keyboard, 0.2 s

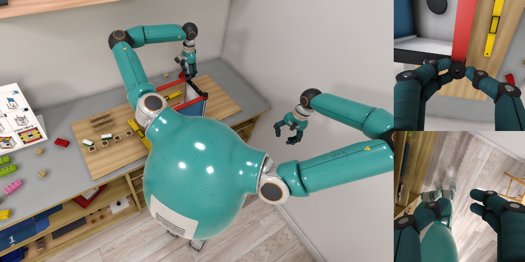R 434 736 551, 0 100 3, 85 1 -53, 31, tips 0 -25 145, 12 23 147, -12 23 147. L 10 741 933, 0 100 -1, -64 1 77, 16, tips 0 16 144, 12 -19 146, -12 -16 146. Base. Camera 1001, 6 79 61, 100 -8 0

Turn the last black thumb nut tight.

R> x1 L> d1 e25 x15 thumb 0 -1 0 index 0 2 0 middle 0 2 -1
